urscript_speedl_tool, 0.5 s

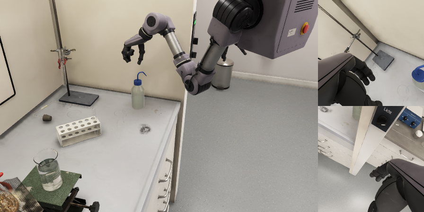R 441 550 1431, 39 89 -22, -84 44 30, 96, tips 15 -12 123, 26 105 124, 5 106 125, -16 106 122, -40 102 103. L -103 500 1202, -6 99 -12, 89 0 -45, 42, tips 15 -19 125, 23 -76 125, 5 -76 125, -11 -40 66, -27 -38 60. Base. Camera 822, 2 53 85, 100 -3 0

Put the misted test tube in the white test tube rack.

speedl(in_tool([0.000, 0.000, 0.000, 0.00, 0.00, 0.00]), a=5) # right
rq_move(0) # right
set_thumb([0.000, 0.000, 0.000]) # right
set_index([0.000, 0.000, 0.000]) # right
set_middle([0.000, 0.000, 0.000]) # right
set_ring([0.000, 0.000, 0.000]) # right
set_little([0.000, 0.000, 0.000]) # right
speedl(in_tool([0.000, 0.000, 0.000, 0.00, 0.00, 0.00]), a=5) # left
rq_move(144) # left
set_thumb([0.000, 0.000, 0.000]) # left
set_index([0.000, 0.000, 0.000]) # left
set_middle([0.000, 0.000, 0.000]) # left
set_ring([0.000, 0.000, 0.000]) # left
set_little([0.000, 0.000, 0.000]) # left
set_base([0.022, -0.028, -0.080])
